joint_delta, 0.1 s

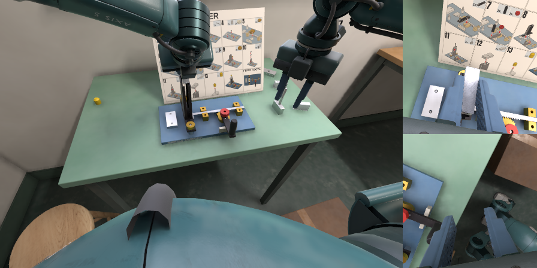R joints 112 67 -100 114 -78 95 99, 400 -300 981, 0 0 -100, -79 -62 0, 36. L joints 125 -3 -121 90 -102 60 99, 548 -62 1006, 70 0 -71, 0 -100 0, 16. Torso joints 333. Base. Head -12 50. Camera 105 -16 1257, 63 -13 -77, -21 -98 0

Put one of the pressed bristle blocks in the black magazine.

L492497494502489497512484 B500500500
